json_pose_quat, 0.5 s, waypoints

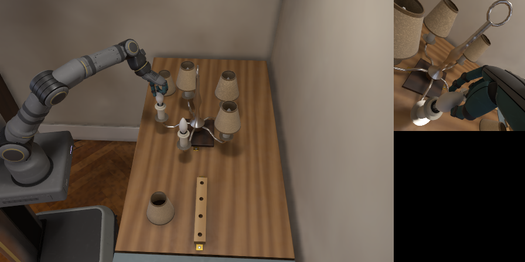R 553 205 237, -1 2 -100, 87 -49 -2, 7, tips 3 24 104, 25 51 105, 6 37 59. Base. Camera 563 -802 1165, 9 65 -76, 99 -13 1
{"arm": {"position": [0.553, 0.205, 0.237], "rotation": [0.013, -0.863, -0.504, 0.000], "gripper": 0.007, "thumb": [0.003, 0.024, 0.104], "index": [0.025, 0.051, 0.105], "middle": [0.006, 0.037, 0.059]}, "base": [0.000, 0.000, 0.000]}

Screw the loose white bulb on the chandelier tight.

{"arm": {"position": [0.553, 0.205, 0.236], "gripper": 0.000, "thumb": [0.017, 0.033, 0.101], "index": [0.015, 0.042, 0.101]}}
